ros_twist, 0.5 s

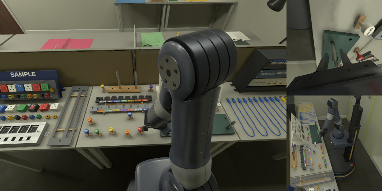R 330 -3 71, 24 -45 -86, 89 46 0, 38. Head -3 50. Camera 18 150 717, 64 -3 -77, -5 -100 0

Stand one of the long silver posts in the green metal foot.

twist: {linear: {x: -0.036, y: 0.102, z: 0.163}, angular: {x: 0.01, y: 0.01, z: 0.06}}
gripper: {position: 0.038}
head: {pan: 0.00, tilt: 0.00}
